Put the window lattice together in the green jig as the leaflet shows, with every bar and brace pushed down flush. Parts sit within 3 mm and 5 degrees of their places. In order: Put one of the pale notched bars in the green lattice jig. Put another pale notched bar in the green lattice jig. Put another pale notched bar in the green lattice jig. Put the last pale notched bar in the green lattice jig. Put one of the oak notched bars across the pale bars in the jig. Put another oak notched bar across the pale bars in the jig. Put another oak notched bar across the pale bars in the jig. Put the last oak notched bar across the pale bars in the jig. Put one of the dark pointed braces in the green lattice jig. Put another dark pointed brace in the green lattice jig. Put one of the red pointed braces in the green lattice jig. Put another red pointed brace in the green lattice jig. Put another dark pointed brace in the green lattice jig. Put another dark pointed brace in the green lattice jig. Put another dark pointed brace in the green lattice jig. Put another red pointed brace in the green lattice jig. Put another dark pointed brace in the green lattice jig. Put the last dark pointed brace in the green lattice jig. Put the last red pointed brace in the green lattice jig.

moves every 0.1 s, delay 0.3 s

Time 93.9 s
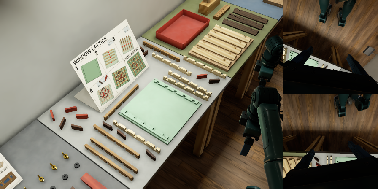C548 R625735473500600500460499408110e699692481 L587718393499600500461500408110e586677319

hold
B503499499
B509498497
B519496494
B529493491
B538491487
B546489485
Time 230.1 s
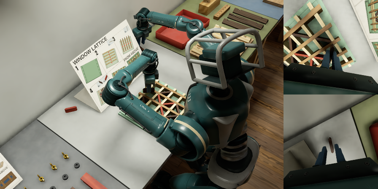C548 R496780606492599512577499564026e565723561 L507775507499600500488500599009e474706441

hold
hold
R500506500 L500504499500499499500
R500513500 L500509499
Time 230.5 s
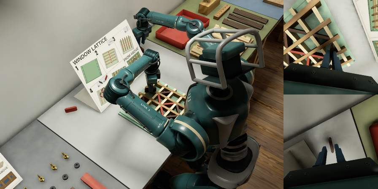C548 R496780606492599512577499564026e565723561 L508776508499600500487499599009e474706442

R501517500 L500512500
R501517500 L500511500
R500513500 L500512500
R500510500 L500513500e501502503
L500513500
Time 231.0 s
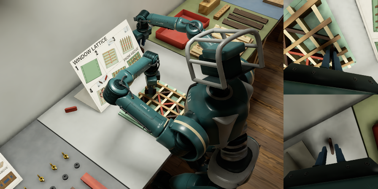C548 R496785606492599511577499564026e565726562 L508780507500600500487500599009e474708442

R500503500500500500474 L500511500
L500509500
L500506500
hold
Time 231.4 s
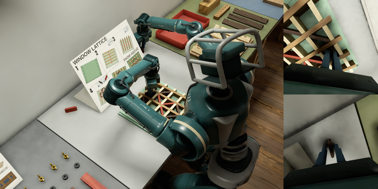C548 R496789606492599512577499564025e565727562 L508785507500600500487500599009e474710443

L500503500
hold
hold
R500495501 L500502500500500500510
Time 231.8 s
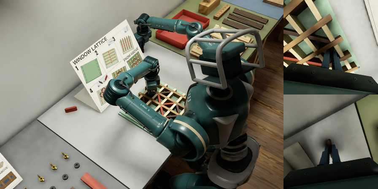C548 R496789606492599512577499564009e565727562 L508786507500600501487499599009e474710444

R501488501 L500502500500500500506
R502478500 L500501500
R507472499 L501498500
R524475496 L501494500
R541484492500501500500e554475517 L500491500
R552489487e565479517 L493484497
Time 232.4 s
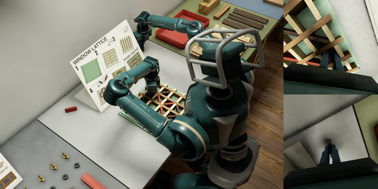C548 R496783606492599512577499564009e567723562 L508787507500600500487500599015e474710444

R554490482499502500500 L484479493501499500500
R552489475499503499500 L471482486
R548488469499503499500 L460488481502498501515
R541487462500504499500 L452493477502497501500
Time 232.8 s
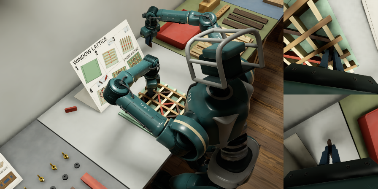C548 R513776603491599512577499564009e591715569 L506782507500600501487499599015e473707440

R535486456499505499500 L450496476502497501500
R526486450499506499500e529495495 L451497475502498501500
R517487447499507499500e518493495 L452498476502498501500
R510488444499508499500e507492496 L451498476501498500500
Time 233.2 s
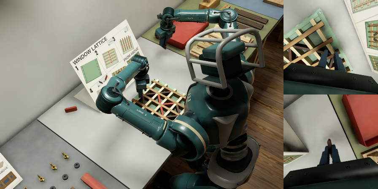C548 R532771589492599513581499559009e612714569 L489777498499600503483496598029e466707424

R505490443499508499500e498488496 L451498477501497500500
R500492441499508500500 L450498477502497501500
R497493441499508500500 L450499476
R495496441499509500500 L450500477501498501500
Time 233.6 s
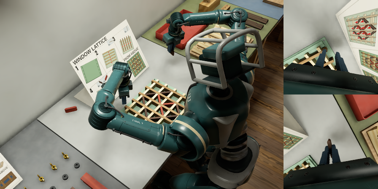C548 R538765567493599513586500551009e617710567 L469776488498600506480494598030e462710409

R494499441499509499500 L450500479502498501500
R495503441499510499500e465474489 L450499481502498501500
R495507441499510500500 L448499482502498501500
R498512442499511500500 L448501486501498500500
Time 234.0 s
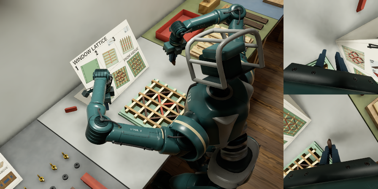C548 R537763543494599513592500540009e608702565 L449776478497600508477492597030e461714399

R500516443499511500500 L447502491502497500500
R504520449500511500500 L448502502502497501500e497505523
R507523455500510500500 L451504514502498501500
R507522468499507500500 L463506528501499501500
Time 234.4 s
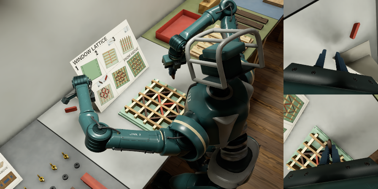C548 R535766519496599514596500526009e591693558 L427776471497599510474490596030e460718398

R505517480499504500500 L477508537501499501500
R503510491499502500500 L490508534
R501504497499501500500 L498507524
L501505513
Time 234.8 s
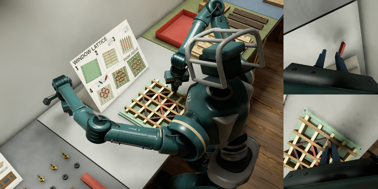C548 R538774503498599514599500515009e578689552 L409778477497599512472488595030e460722416

hold
hold
hold
R500504500 L499506501
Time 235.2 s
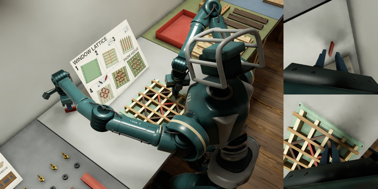C548 R538776502498599513599501513009e577690551 L408781485496599512471487595030e461724423

R500509500 L499513502
R500511500 L499518503
R500511500 L500517503
R500512500e493501497 L500513502
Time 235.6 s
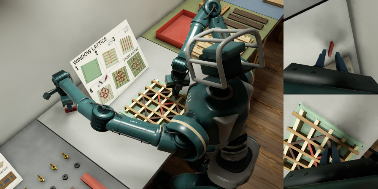C548 R538778502498599513599500513009e576690551 L408783485496599512471487595030e461725424

R500513500 L499509501
R500512500 L499506501
R501512500 L500503500500500500470
R500509500
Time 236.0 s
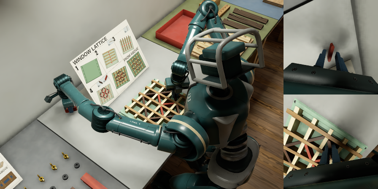C548 R538783502498599514599500514009e573691551 L407789486496599512471487595030e461728425

R500505500
R500503500
hold
hold
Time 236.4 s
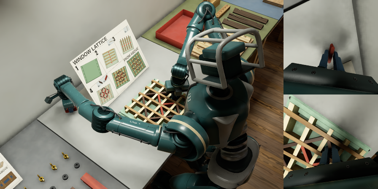C548 R538786502498599514599500514009e571692551 L407790486496599512471487595009e461729425

R500503500500501500510 L500496500
R500502500500501500506 L500489500
R500500500500500500500 L500478499
L500471495
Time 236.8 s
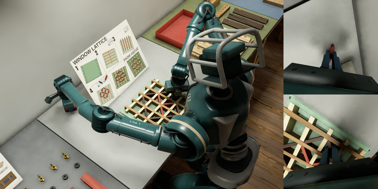C548 R538786502498599514599501513014e571693551 L407789486496599512471487595009e461728425

R500494500 L504473477499501500500
R500489500 L510482460498502500500
R501482501500497499500 L523488455498502499500
R503479504500493499500 L537491463498503499500
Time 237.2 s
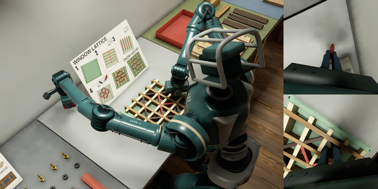C548 R538786502498599513599500513015e571692551 L408779483495599512472488595009e460723420

R506482508499488498500 L549494476497503499500e504486456
R508488510499484498540 L554496489497503499500
R508492512499481498540 L557497500497503499500
R509493512499481498540 L557497506497502499500
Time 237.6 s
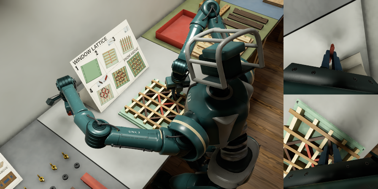C548 R540778503498599513598499522015e578691553 L421775468496599510475490596009e460717397

R509494512498481497540 L556498510498502499500
R509495512498481497537 L556499514498502498500
R509495512499481498500 L555499516498502499500
R510495513499482498500e524508509 L556499516498502499500
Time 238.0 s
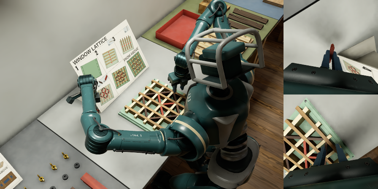C548 R543775508498599510588497548041e588695559 L444773470496600507478493597009e461713393

R510495514499482498500e525508508 L555500517499502499500
R510495514499481498500 L554500517499502499500e504487526
R511495514499481498500 L554501517498502499500e506486530
R511496515499481499500 L554501516498502499500
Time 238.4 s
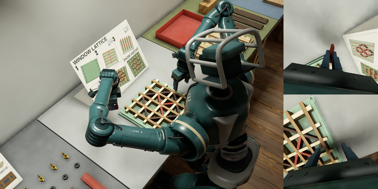C548 R547773514499600508572496569069e598699563 L467773477498600505481495598009e462710400

R511496516498481499500 L554502515499502499500
R512496516498482499500 L554501513499502499500
R513495517499482499500 L552503510498502499500
R513496518499481499500 L546505508499502499500
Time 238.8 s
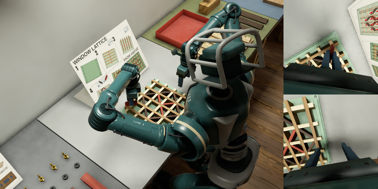C548 R552771520499600505551496586069e609705566 L489773484498600503484497599009e465704414

R513496519499481499500 L533507504499502499500
R515496521499481499500 L520507501
R517496523499481499500 L509504500
R519497526499481499500
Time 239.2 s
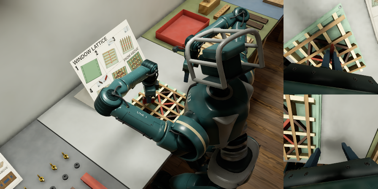C548 R557769528499600503526498597069e621713567 L508775488499600501487499599009e469702426

R521499530499483499500
R522501531499486499500
R517504524499491499500
R511506514500496500500
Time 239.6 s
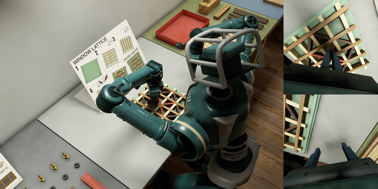C548 R565768538500600501500499600069e635724565 L511776488500600501487499599009e470702428

R505505506
hold
hold
hold
